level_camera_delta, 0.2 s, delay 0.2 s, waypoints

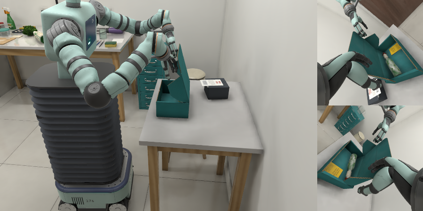R 50 444 1019, 26 97 -2, 38 -8 92, 56, tips 13 5 105, 18 74 106, 4 73 105. L 73 445 1280, 25 97 -2, -21 7 97, 54, tips 12 -6 104, 18 -72 105, 4 -73 105. Base. Camera 1420, -1 51 86, 100 1 0

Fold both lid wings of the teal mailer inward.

R507530501500500499490t500505500i500497500m500495500 L511529499500499500489t500495500i500505500m500505500 B500500500
